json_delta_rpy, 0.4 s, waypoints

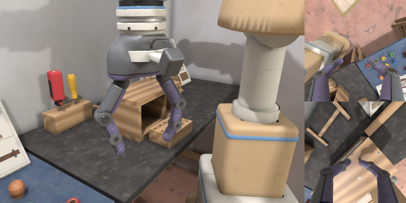R 354 -337 180, -1 -1 -100, -98 -21 1, 19, tips 0 -19 146, 0 16 142. L 280 354 259, -1 0 -100, 85 52 -1, 62, tips 0 39 146, 0 -39 146. Base. Camera 245 653 430, 7 -93 -36, -100 -8 0

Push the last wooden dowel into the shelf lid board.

{"right": {"position": {"x": 1.2, "y": 1.2, "z": -10.0}, "rotation": {"roll": 0.3, "pitch": -0.9, "yaw": -0.1}, "grip": 0.20, "thumb": {"thumb_x": 0.0, "thumb_y": -0.2, "thumb_z": -0.1}, "index": {"index_x": 0.0, "index_y": 5.6, "index_z": 9.5}}, "left": {"position": {"x": 0.6, "y": -0.3, "z": 0.3}, "rotation": {"roll": 0.0, "pitch": 0.1, "yaw": 0.0}, "thumb": {"thumb_x": 0.0, "thumb_y": 0.5, "thumb_z": -0.1}, "index": {"index_x": 0.0, "index_y": -0.1, "index_z": 0.7}}, "base": {"forward": 0.1, "left": 0.1, "turn_left": 0.0}}
